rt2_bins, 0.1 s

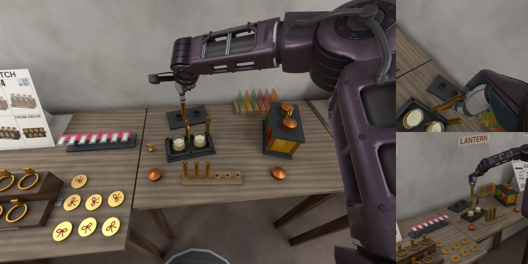R 564 84 237, -1 0 -100, 98 22 -1, 3, tips 13 27 105, 13 49 106, 6 37 55, -8 35 49, -18 34 44. Base. Head 4 50. Camera 129 4 590, 64 5 -76, 7 -100 0

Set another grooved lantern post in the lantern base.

0 128 139 114 129 128 129 255 128 128 128 128 128 128 128 128 128 128 128 128 128 128 128 128 128 128 128 128
